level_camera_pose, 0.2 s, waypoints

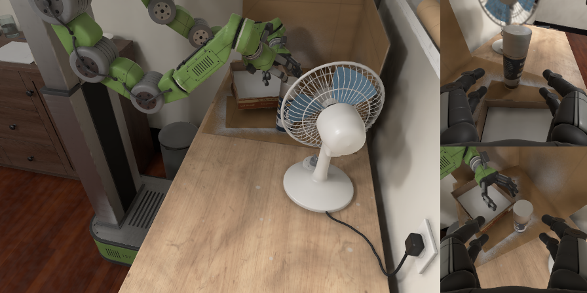R 148 466 910, 44 68 58, 79 1 -61, 96, tips 18 -56 147, 18 56 147, -18 56 147, -18 -56 146. L 222 591 1070, 5 42 -91, -99 -6 -8, 99, tips 18 57 147, 18 -57 146, -18 -57 146, -18 57 147. Camera 746, -1 65 76, 100 2 0
R537617478544568558579501439096t500500500i500500500m500500500r500500500 L555648517505542409401494492099t500500500i500500500m500500500r500500500

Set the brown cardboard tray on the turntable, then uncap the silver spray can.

R544617478538567563585500448096 L558654508496542410400500505099t500499500r500499500
